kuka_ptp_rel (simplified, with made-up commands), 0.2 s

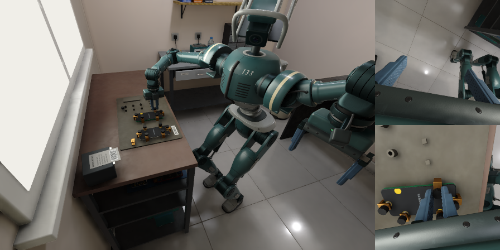R joints 61 72 -68 116 -100 89 139, 391 -330 51, 1 0 -100, -99 12 -1, 16. L joints 21 123 -7 104 124 -97 8, 304 465 318, 0 0 -100, 0 -100 0, 110. Torso joints 320. Base. Camera 736 529 649, -44 -64 -62, -84 54 4

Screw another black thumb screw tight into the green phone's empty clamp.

R: PTP_REL {A1 -0.46, A2 -0.25, A3 0.77, A4 0.01, A5 -0.15, A6 0.68, A7 12.88}
R: GRIP(8.4)
L: PTP_REL {A1 0.06, A2 -0.01, A3 -0.04, A4 0.00, A5 -0.01, A6 -0.01, A7 -0.02}
